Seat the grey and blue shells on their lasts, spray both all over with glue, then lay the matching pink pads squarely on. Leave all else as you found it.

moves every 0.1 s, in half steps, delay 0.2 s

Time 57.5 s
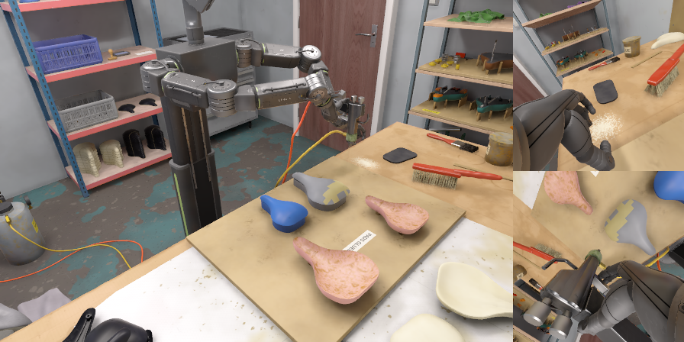C531 R572617542574515565487599493069t512500605i520583606m505580606r491536547l482535543e467587508 L601673586527592472425502434031t512491591i513431592m505464562r492466556l482467550e551593643

hold
hold
hold
Rt503518501i498486502m500488500
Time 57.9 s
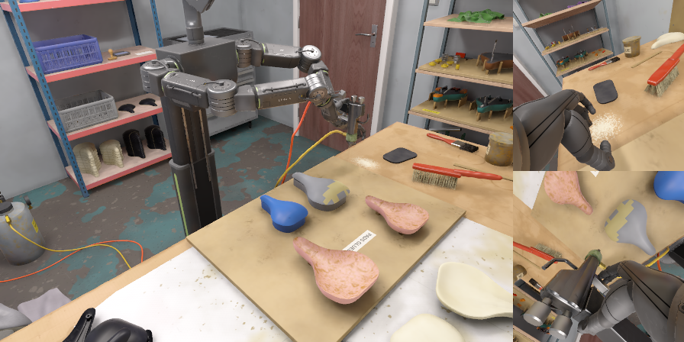C531 R573617542574515565487599493069t512500605i520583606m505580606r491536547l482535543e467587508 L601673586527592472425502434031t512491591i513431592m505464562r492466556l482467550e551593643

Rt504532499i498479502m500482499
R494498501502500500500t504535497i498477501m500480498
Rt504535495i499475500m500480497
R494496499504502501500t503533494
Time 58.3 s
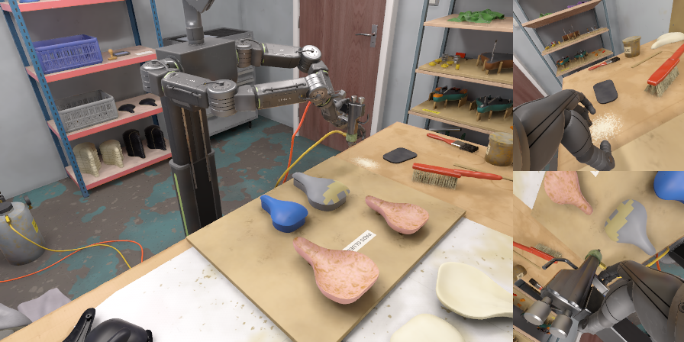C531 R573617542574515565487599493066t513502605i519582606m505578606r491536547l482535543e467587508 L601673586527592472425502434031t512491591i513431592m505464562r492466556l482467550e551593643

R493496497
R489496494504502501500
R484496490e494494491
R477496486
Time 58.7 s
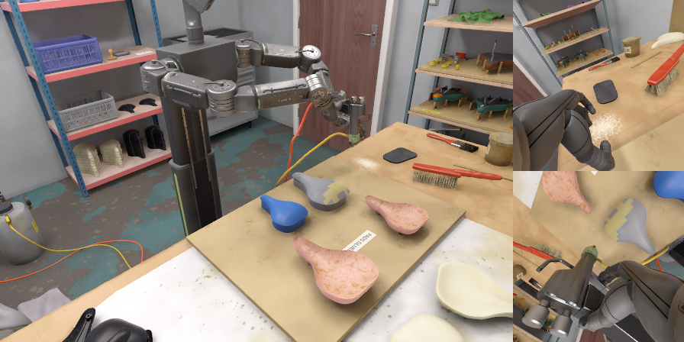C531 R572617541575514565487599494061t513504606i519579606m506576606r491536547l482535543e467588508 L602673586527592472425502434031t512491591i513431592m505464562r492466556l482467550e551593643

R472496480
R468496477
R465496475
R465496473
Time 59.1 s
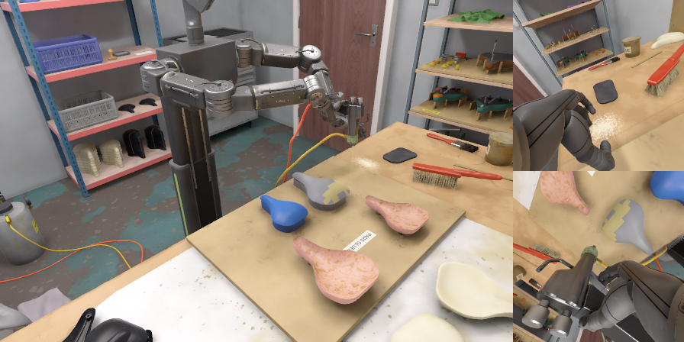C531 R570617539575513565486599495061t513504605i519579606m506576606r491536547l482535543e465587505 L602673586527592472425502434031t512491591i513431592m505464562r492466556l482467550e551593643

R463496474
R463496474
R463496474
R463496474
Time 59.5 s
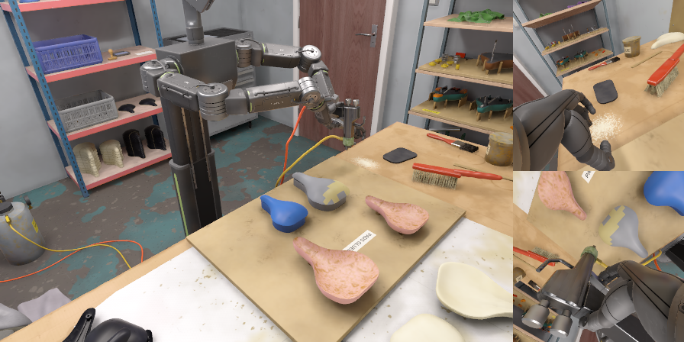C531 R565617535575513565486599496061t513504605i519579606m506576606r491536547l482535543e460587500 L601673586527592472425502434031t512491591i513431592m505464562r492466556l482467550e551593643

R463496474
R463498474
R465498471
R465496473
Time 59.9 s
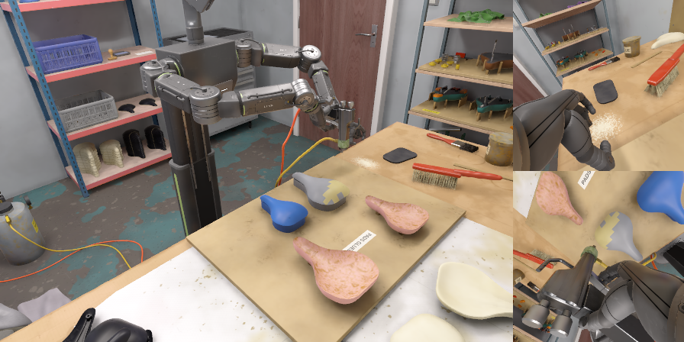C531 R560617531575513565486599495061t513504605i519579606m506576606r491536547l482535543e455588495 L601673586527592472425502434031t512491591i513431592m505464562r492466556l482467550e551593643

R465496473t502533495m499482498
R463496474
R463496474
R463496474e470500481
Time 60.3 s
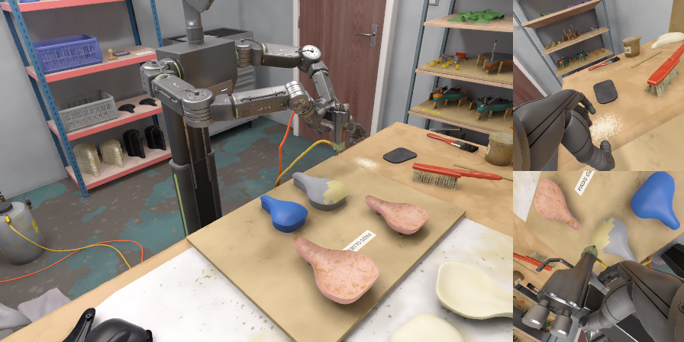C531 R555617526575513565486599496061t513504605i519579606m506576606r491536547l482535543e450588491 L601673586527592472425502434031t512491591i513431592m505464562r492466556l482467550e551593643

R463498472e470498481
R463498474e473498482
R465496471e469500483
R465496473e471502485
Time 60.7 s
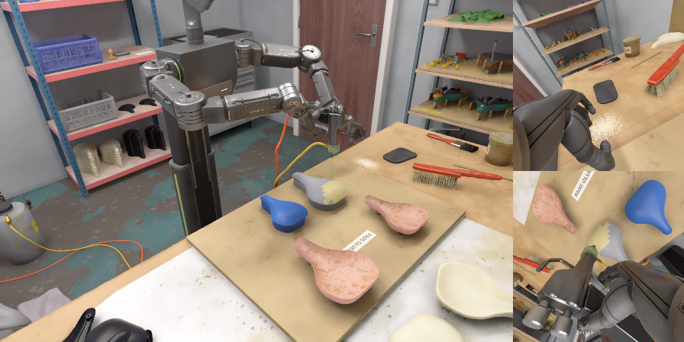C531 R550617522575513565486599496061t512504605i519579606m506576606r491536547l482535543e445588487 L601673586527592472425502434031t512491591i513431592m505464562r492466556l482467550e551593643

R465496473e469502485
R465496473
R465496473
R463496474
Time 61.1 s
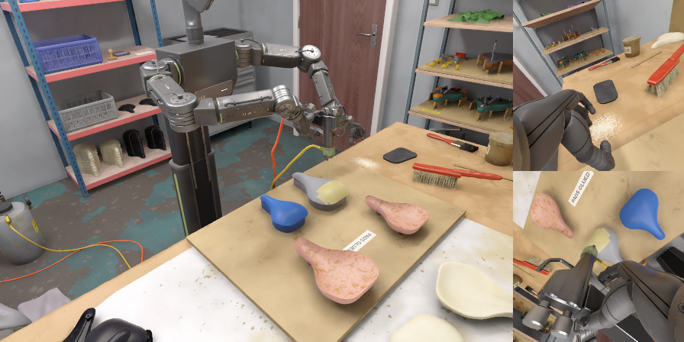C531 R545617518575513565486599496061t512504605i519579606m506576606r491536547l482535543e439588484 L601673586527592472425502434031t512491591i513431592m505464562r492466556l482467550e551593643

R463498474
R459498474
R458498477
R454496477
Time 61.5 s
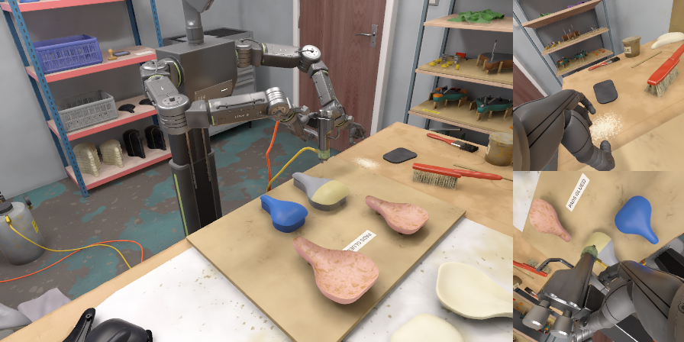C531 R540617513575513565486599496061t512504605i519579606m506576606r491536547l482535543e434589482 L601673586527592472425502434031t512491591i513431592m505464562r492466556l482467550e551593643

R452496480
R450496480
R450498480
R454498479
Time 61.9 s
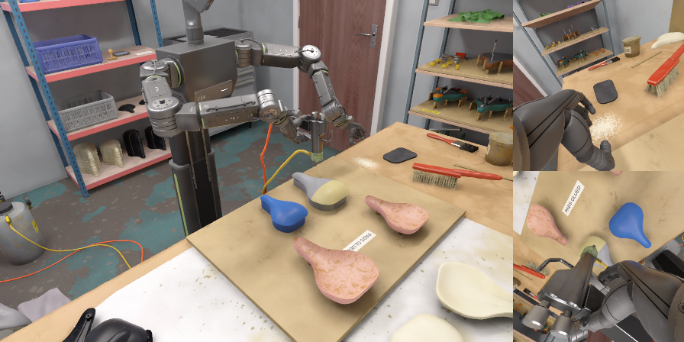C531 R534617510575513565486599496061t512504605i519579606m506576606r491536547l482535543e428589479 L601673586527592472425502434031t512491591i513431592m505464562r492466556l482467550e551593643

R458498477
R461498474
R463496474
R463496474e473496494
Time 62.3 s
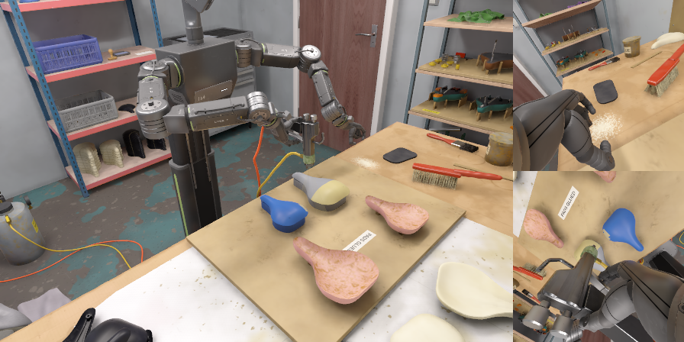C531 R526617506575513565486599496061t512504605i519579606m506576606r491536547l482535543e420590477 L601673586527592472425502434031t512491591i513431592m505464562r492466556l482467550e551593643

R465496473e471494495
R465496473
R465496475
R465498473
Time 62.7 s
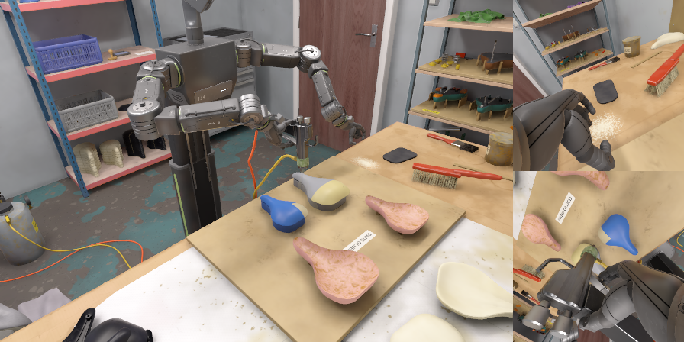C531 R521617501575513565486599496061t512504605i519579606m506576606r491536547l482535543e415589476 L601673586527592472425502434031t512491591i513431592m505464562r492466556l482467550e551593643

R465498475
R465498473
R465496475
R465496473
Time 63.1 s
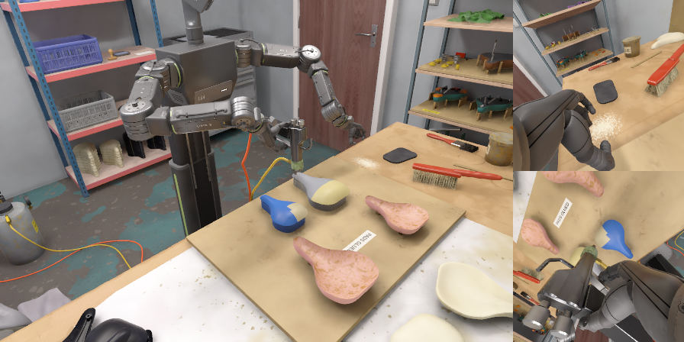C531 R516617497575513565486599496061t512504605i519579606m506576606r491536547l482535543e410589476 L601673586527592472425502434031t512491591i513431592m505464562r492466556l482467550e551594643

R465498475
R465498473
R465498473
R465496473
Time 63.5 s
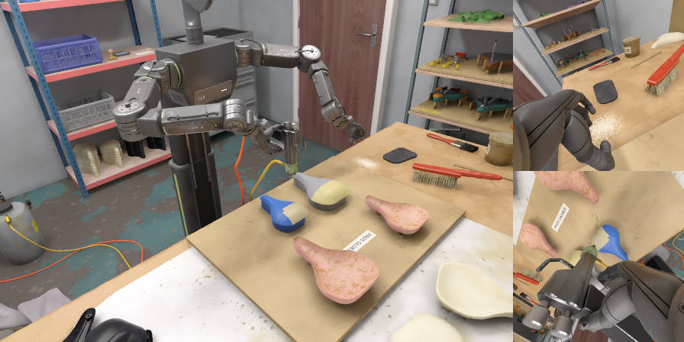C531 R511617493575513565486599496061t512504605i519579606m506576606r491536547l482535543e405589476 L601673586527592472425502434031t512491591i513431592m505464562r492466556l482467550e551594643

R465496473i500478500m498482497
R465496475
R465498475
R466498479
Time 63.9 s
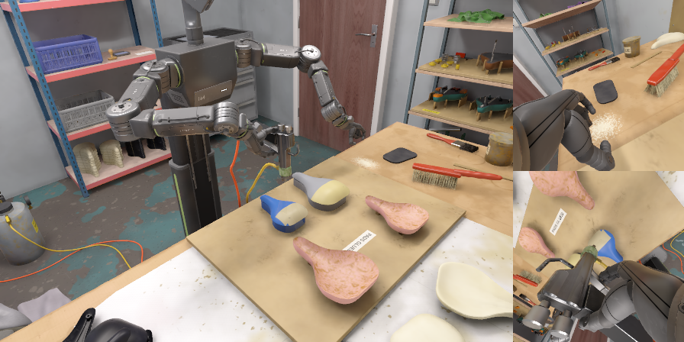C531 R505617488575513565486599496061t512504605i519579606m505576606r491536547l482535543e401589476 L601673586527592472425502434031t512491591i513431592m505464562r492466556l482467550e551594643

R469498483
R476496490
hold
hold
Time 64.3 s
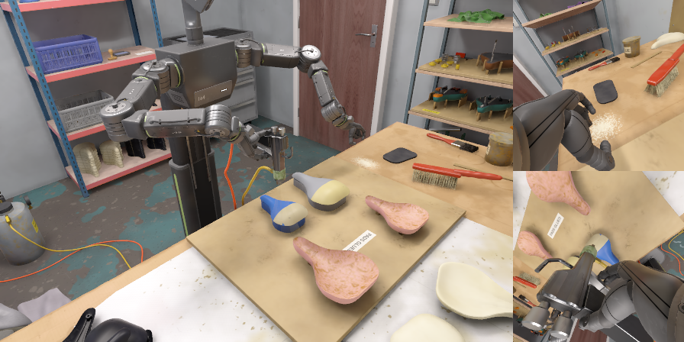C531 R500617484575513565486599496060t512504605i521579606m504576606r491536547l482535543e397589476 L601673586527592472425502434031t512491591i513431592m505464562r492466556l482467550e551594643

hold
hold
hold
R498498502
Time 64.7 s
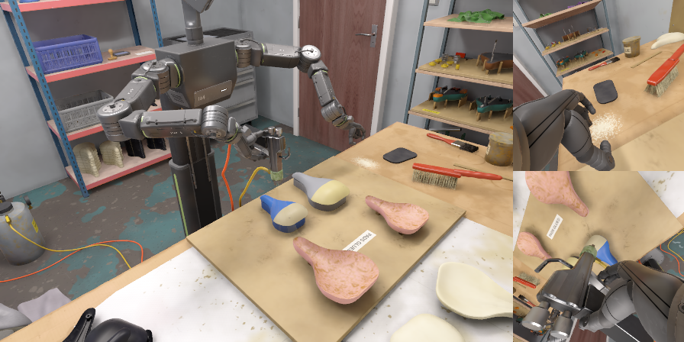C531 R499617483575513565486599496060t512504605i521579606m504576606r491536547l482535543e395589476 L601673586527592472425502434031t512491591i513431592m505464562r492466556l482467550e551594643

R501498504
hold
hold
hold
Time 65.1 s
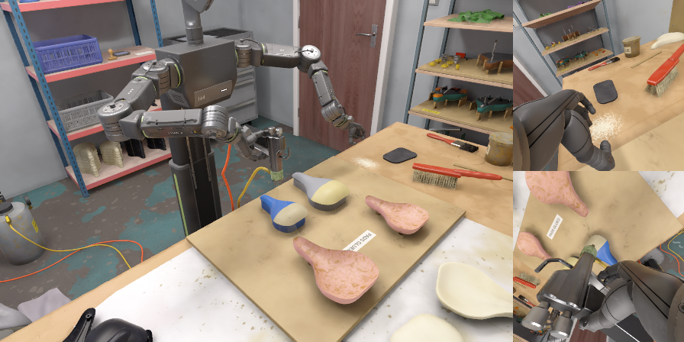C531 R499617483575513565486599496060t512504605i521579606m504576606r491536547l482535543e395589476 L601673586527592472425502434031t512491591i513431592m505464562r492466556l482467550e551594643

hold
hold
R489498506
R482498511
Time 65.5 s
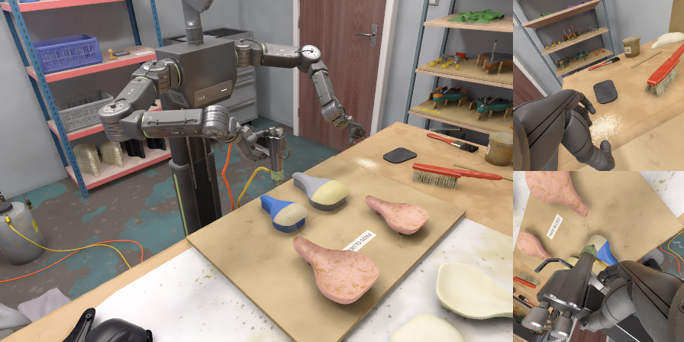C531 R499617484575513565486599496060t512504605i521579606m504576606r491536547l482535543e396589476 L601673586527592472425502434031t512491591i513431592m505464562r492466556l482467550e551594643

R475498520
R472496529
R472496537e474494504
R473496543e474492504
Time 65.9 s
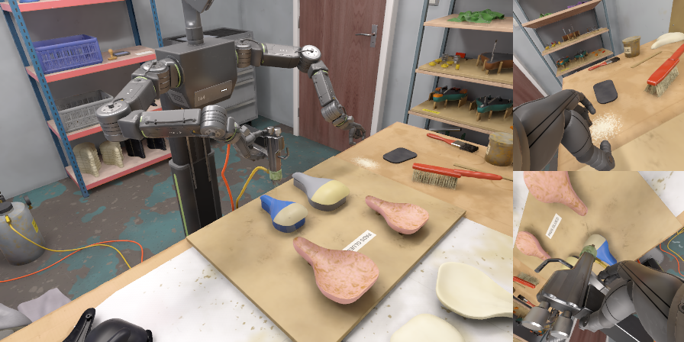C531 R497617485575513565486599496060t512504605i521579606m504576606r491536547l482535543e393589476 L601673586527592472425502434031t512491591i513431592m505464562r492466556l482467550e551594643

R477498544i497478500m501483498e480494503
R481498544e484496503
R488498540e490500502
R494498539e498500500
